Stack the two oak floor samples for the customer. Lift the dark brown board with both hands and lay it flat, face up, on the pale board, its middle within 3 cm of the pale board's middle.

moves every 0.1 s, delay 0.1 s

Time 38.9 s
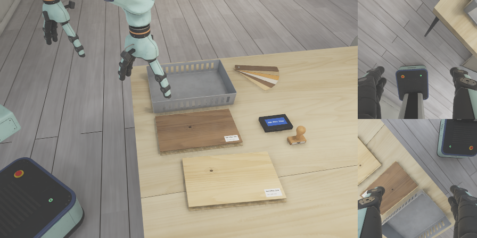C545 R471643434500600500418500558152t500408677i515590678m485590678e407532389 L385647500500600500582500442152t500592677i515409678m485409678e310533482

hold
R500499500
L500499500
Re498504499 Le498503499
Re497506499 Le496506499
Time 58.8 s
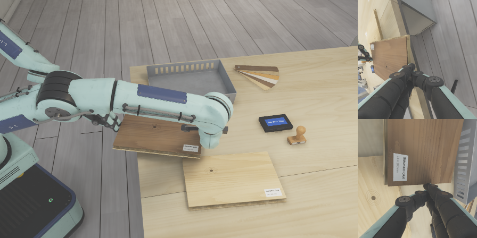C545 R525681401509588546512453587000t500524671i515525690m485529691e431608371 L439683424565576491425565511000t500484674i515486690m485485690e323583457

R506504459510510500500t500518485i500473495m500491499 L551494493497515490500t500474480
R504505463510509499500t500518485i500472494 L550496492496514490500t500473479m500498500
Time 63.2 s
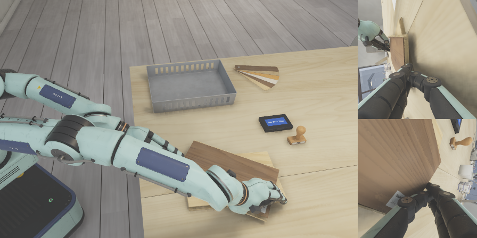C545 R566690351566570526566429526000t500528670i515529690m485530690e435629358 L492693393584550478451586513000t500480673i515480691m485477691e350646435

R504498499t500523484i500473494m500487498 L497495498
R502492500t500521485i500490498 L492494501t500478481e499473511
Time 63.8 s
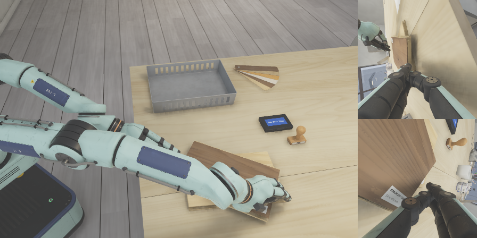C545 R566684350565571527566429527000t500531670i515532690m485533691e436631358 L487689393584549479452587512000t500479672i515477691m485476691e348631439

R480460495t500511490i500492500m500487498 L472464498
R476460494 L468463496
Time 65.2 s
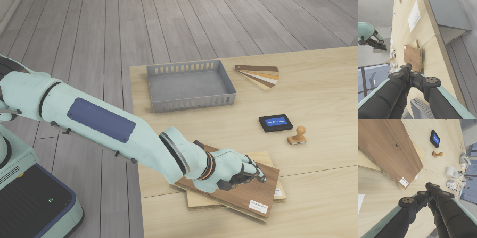C545 R540651344565571527566429527000t500528671i515531691m485530691e412588356 L456660390584550479452587512000t500479672i515477691m485476691e318587418

Rt500514489m500486498
Rt500510493i500492499m500489499 L499500499
Ri500492498m500489500
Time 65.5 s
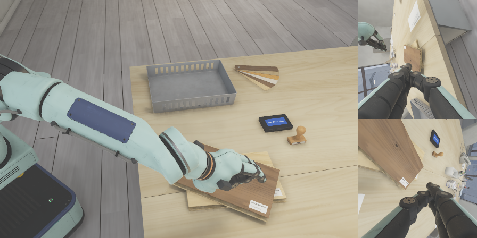C545 R540651344565571527566429527000t500529670i515533692m485530690e412589356 L456660389584550479452587512000t500479672i515477691m485476691e318587418

Rt500511492i500492498
Rt500509493i500492498m500486499
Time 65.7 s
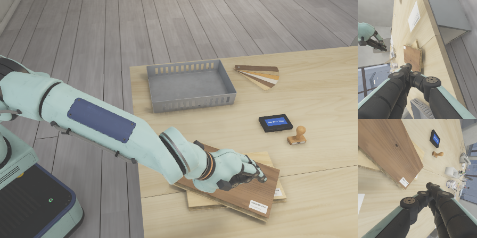C545 R540651344565571527566429527000t500529671i515532691m485532691e412589356 L455660389584550479452587512000t500479672i515477691m485476691e318587418

Rt500510492i500491498m500487499
R499499500t500509493i500491499m500487498 L500499500
Rt500510492
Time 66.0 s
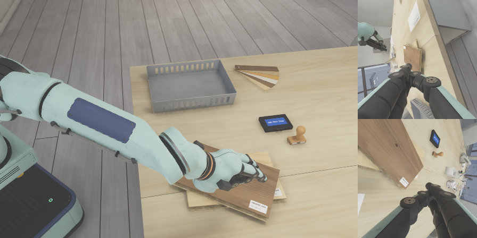C545 R540651344565571527566429527000t500529671i515530690m485532691e412589356 L455660389584550479452587512000t500479672i515477691m485476691e318587418

Rt500510493i500492500
R500500500m500488498 Lt500479483
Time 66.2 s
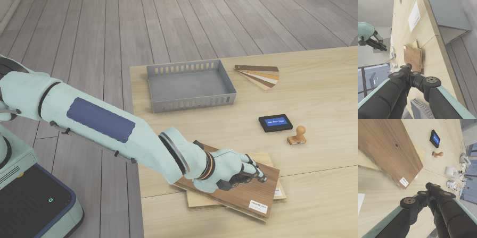C545 R540651344565571527566429527000t500529671i515531690m485531691e412588356 L455660389584550479452587512000t500479672i515477691m485476691e318587418

Rt500509493i500490500m500487498 Lt500479482
Rt500509492i500491500m500486498
Ri500491500m500486498 Lt500479483
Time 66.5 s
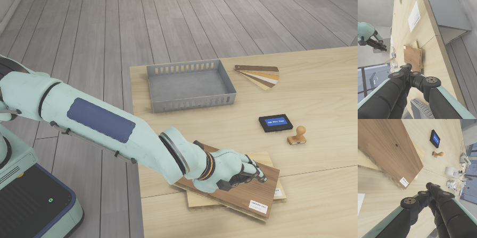C545 R540651344565571527566429527000t500529671i515532691m485531691e412588356 L455660389584550479452587512000t500479672i515477691m485476691e318587418

Ri500492500m500488499
Rt500511491 Lt500479482
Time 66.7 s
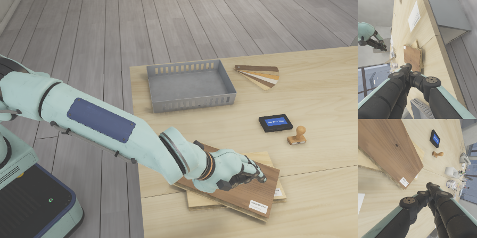C545 R540651344565571527566429527000t500528671i515533692m485530691e412588356 L455660389584550479452587512000t500479672i515477691m485476691e318587418

Rt500510492i500492499m500487499
Rt500511492i500490498m500488500 Lt500479482
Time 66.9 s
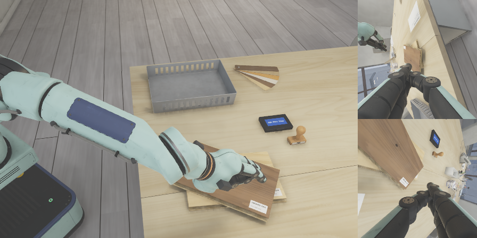C545 R540651344565571527566429527000t500527671i515534692m485530691e412588356 L455660389584550479452587512000t500479672i515477691m485476691e318587418

Rt500511493i500492498m500489500
Rt500513491i500492498
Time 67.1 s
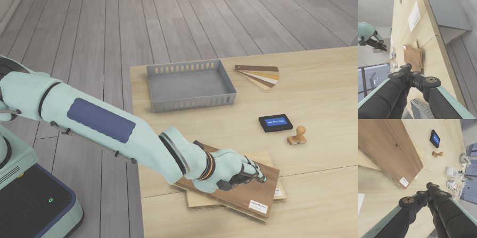C545 R540651344565571527566429527000t500527671i515532691m485531691e412588356 L455660389584550479452587512000t500479672i515477691m485476691e318587418

Ri500492499
Rt500512492i500491499m500489499
Rt500511493m500489498
Rm500488498
Ri500492500m500487497
Rt500510493
Ri500491500m500490497
Ri500491500
Rm500490498
Ri500490499m500491499
Ri500491499
Rt500509494i500489499m500491500
Ri500489498
Rt500510494m500492500
Rm500492500
Ri500486497m500491500
Rt500506495i500484498m500491500
Rt500505495i500484498
Rt500506494i500484498m500491500
Rt500508492m500491499
Ri500489500
Rt500511490i500487499
Ri500488499m500493499
Rt500511490i500489500m500493499
hold
Rt500514488m500494500
Rt500517485i500489499m500494500
Rt500514488i500490499
Rt500512490
Rt500514489i500490498m500494499
Rt500518486i500490498
Rt500513490m500494499
Rt500515488i500489498
Rt500511491m500493499
Rt500513488i500488499
Rt500512490i500487499
Rt500514487i500488499m500492500
Rt500517485i500489499
Rt500512490m500493500
Rt500514488
Rt500515488i500489498m500494499
Rt500514489
Rt500514488m500493499
Rt500512490i500489498m500493499
Rt500514488i500488499
Rt500512490i500487499m500493498
Rt500513488i500487499
Rt500514488i500489499m500492498
Rt500517485m500492499
Rt500512490i500489498
Rt500514489m500492500
Rt500517486m500492500
Rt500512491i500488497m500492500
Rt500514489i500487498m500492500
Rt500512489i500486498
Rt500516485i500489499m500492499
Rt500512489i500489499m500492499
Rt500514488i500489500
Rt500511489m500493499
Rt500513488i500488499m500493498
Rt500514488i500489498m500493499
Rt500518485m500492499
Rt500514489
Rt500514489i500488498m500492500
Rt500512491i500489498m500491499
Rt500514489i500487497m500492500
Rt500512491
Rt500513488i500490499m500491499
Rt500516485i500490499m500492499
Rt500512489i500489500
Rt500511490m500492498
Rt500513488
Rt500512490i500489498m500492499
Rt500514488m500492499
Rt500517486
Rt500513490i500487497m500492500
Rt500514489
Rt500511491i500489498m500490499
Rt500513489m500491499
Rt500516486
Rt500511490i500490499m500491498
Rt500513488
Rt500511490i500489500
Rt500513488
Rt500511490
Rt500514488i500488498m500492500
Rt500516486i500489498m500492500
Rt500513490i500489498
Rt500514489i500487497
Rt500512491i500486497m500491499
Rt500514488i500489498m500492499
Rt500511490i500490499m500491498
Rt500512489
Rt500513488i500489500m500490498
Rt500513489i500489499m500491499
Rt500511491
Rt500516486i500487498
Rt500512490i500489498m500491500
Rt500513489i500486497
Rt500511491i500489498m500491500
Rt500513489m500491499
Rt500511491
Rt500513489i500490499m500491498
Rt500511490
Rt500514488i500489500m500491498
Rt500511490i500489499
Rt500511491i500486498m500491499
Rt500513489i500487498
Rt500511491i500487497m500492500
Rt500514489i500489498
Rt500512490
Rt500516487
Rt500513489m500491499
Rt500511491i500489499m500490499
Rt500513489m500491499
Rt500511491m500490498
Rt500513490i500489498m500491498
Rt500511491m500490498
Rt500512490m500491499
Rt500510492
Ri500488498
Rm500491500
hold
Rt500510491i500489499
Rt500515486m500490499
Rt500512489i500489500m500491499
Rt500510491i500489499m500490499
Rm500491499
Ri500486497m500490498
Rt500513490i500489498m500492498
Rm500491498
Rt500513490
Rt500511490m500491499
Rt500510492i500489498m500491500
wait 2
Rm500490499
done
